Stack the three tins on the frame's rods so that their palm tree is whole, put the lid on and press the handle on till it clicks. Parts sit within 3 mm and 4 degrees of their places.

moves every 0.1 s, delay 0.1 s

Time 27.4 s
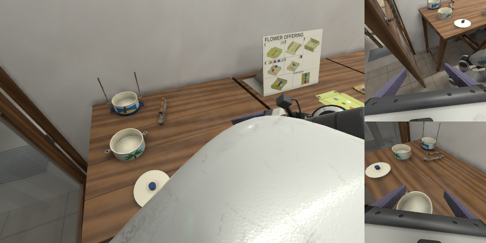C545 R545602336436565540552499585128e592587240 L408597194494571570600500509128e473587125 E450545

R521504473500500501500
R513504482
R505504491499500501500
R501503498
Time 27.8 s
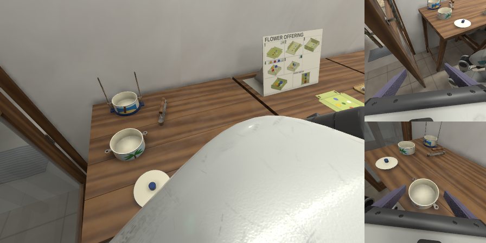C545 R555604323435564541553500585128e582583226 L408597194494571570600500509128e473587125 E450545

R499503500
R498502501500500500500
hold
hold
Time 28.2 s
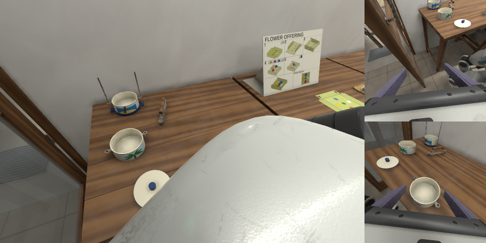C545 R554605323435564541553500585128e582584226 L408597194494571570600500509128e473587125 E450545

R497506502
R493513505
R489519507
R488522507
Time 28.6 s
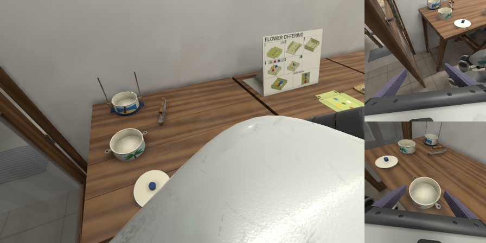C545 R553607324435564541553500585128e580585227 L408597194494571570600500509128e473587125 E450545

R489521507
R491517506
R494511503
R497506502
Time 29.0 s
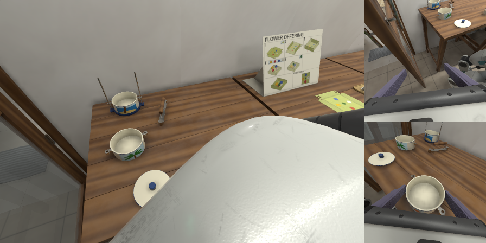C545 R548616327435564541553500585128e576589228 L408597194494571570600500509128e473587125 E450545

R499503501
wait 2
R500500500500500500460
R500500500500500500460
R500500500500500500460
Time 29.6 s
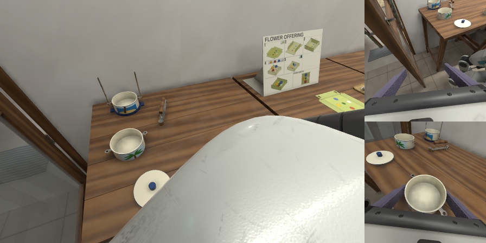C545 R547618328435564541553500585128e575590228 L408597194494571570600500509128e473587125 E450545

hold
R500500500500500500490
R500500500500500500490
R500500500500500500490
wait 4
R500487500
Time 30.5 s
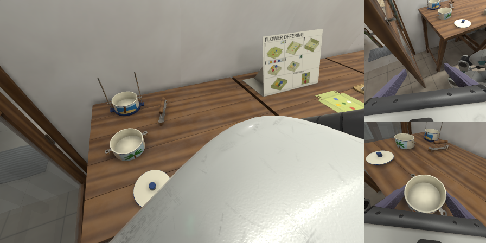C545 R547618328435564541553500585119e575590228 L408597194494571570600500509128e473587125 E450545

R497475503
R489474516
R481479529500499501500e522515539
R475484538500498501500e521520551
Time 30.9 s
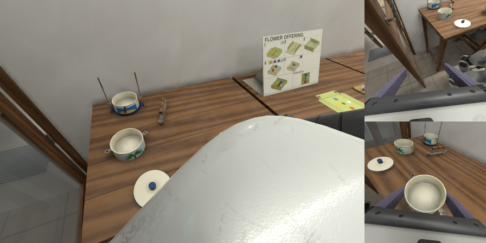C545 R544609332435565540553501585119e581590233 L408597194494571570600500509128e473587125 E450545

R472487541
R469488539501499500500
R467487536501499500500
R464485532501499500500
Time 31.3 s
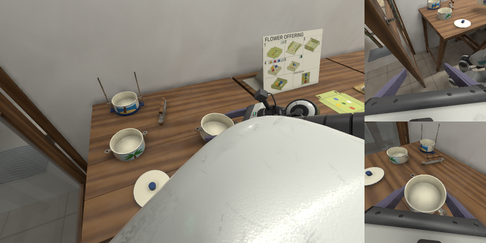C545 R530603351434565538551501586119e590598263 L408597194494571570600500509128e473587125 E450545

R462483529501499500500
R459482525501499500500
R457481522500498501500e490500557
R456480520500498501500
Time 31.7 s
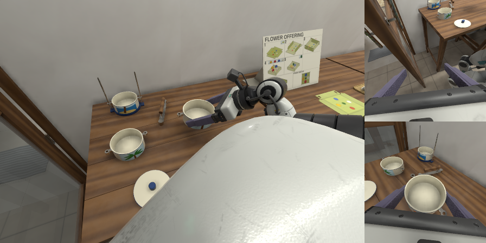C545 R512595362433565537549501587119e589599289 L408597194494571570600500509128e473587125 E450545

R456480520
R455480520501499500500
R455479519501498501500
R455479519500498501500
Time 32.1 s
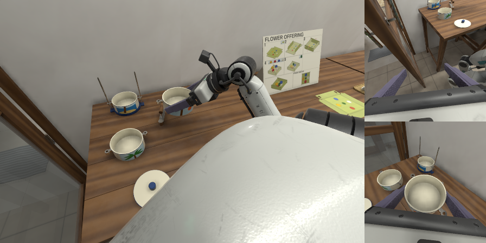C545 R493586371433565536547500588119e582593313 L408597194494571570600500509128e473587125 E450545

R455480520500498501500e473481545
R455480520e469482540
R455480519501498501500e466482535
R455479519e462482531
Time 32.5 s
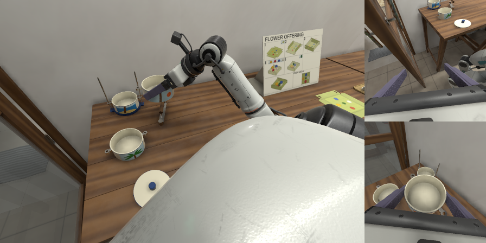C545 R476579379432565534545500589119e573586327 L408596194494571570600500509128e473587125 E450545

R454479520500498501500e458483526
R454480519500498501500e455483521
R454481519501498501500e453483517
R453484520501498501500e453485512
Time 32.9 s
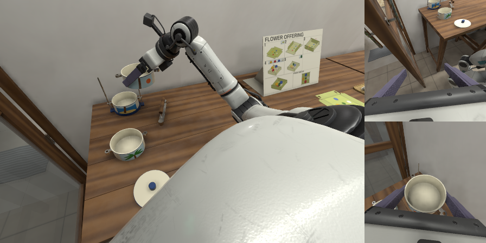C545 R454570389431565533543500590119e551576341 L408597194494571570600500509128e473587125 E450545

R453488521500498501500
R455495522500498501500
R460501521501498501500
R470504516
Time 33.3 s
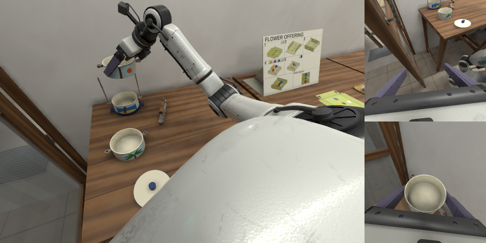C545 R438567398431565531541501591119e537570344 L408597194494571570600500509128e473587125 E450545

R480504509
R490504503
R496503500
hold
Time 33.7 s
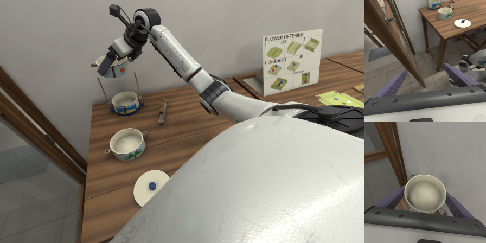C545 R431569402430564531541500591119e529567344 L408597194494571570600500509128e473587125 E450545

R499501499
hold
hold
hold
R500504500
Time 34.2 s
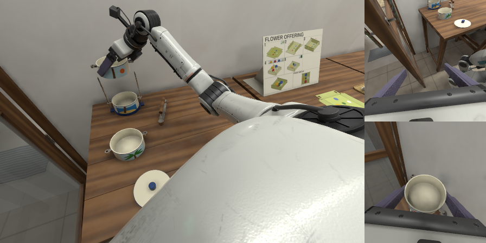C545 R431569401430564531540500591119e529567344 L408597194494571570600500509128e473587125 E450545

R500509500
R501516500
R501520499
R500519499500499500500e502511495
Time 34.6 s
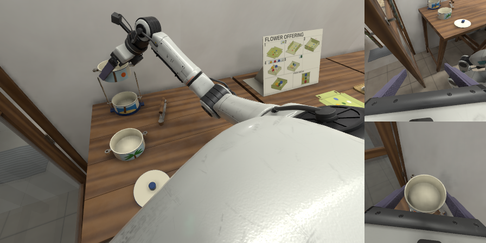C545 R431575401430564531540500591119e530569343 L408597194494571570600500509128e473587125 E450545

R500517500
R500517500
R500518500
R500524500
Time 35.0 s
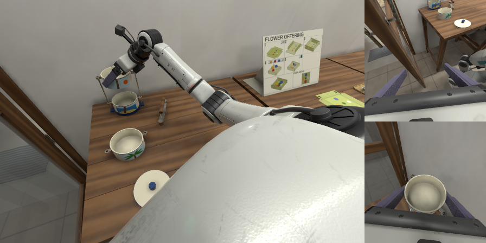C545 R431584401430564530540500592119e532574341 L408596194494571570600500509128e473587125 E450545

R500530500
R501534500
R500533500
R500527500
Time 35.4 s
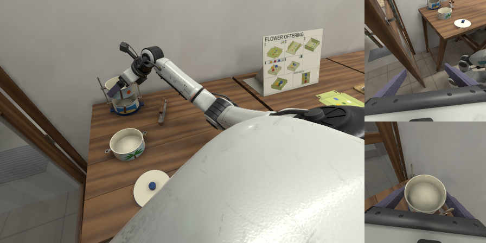C545 R431598401430564530540500592119e535580338 L408596194494571570600500509128e473587125 E450545

R500520500
R500512499
R500506499500500500510
hold
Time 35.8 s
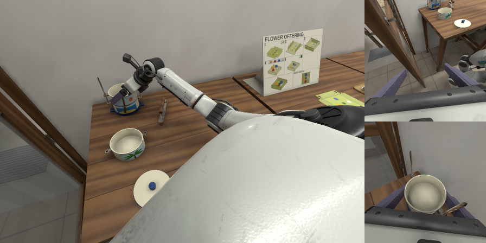C545 R431604401430564530540500592119e535582337 L408596194494571570600500509128e473587125 E450545

hold
R500500500
hold
hold
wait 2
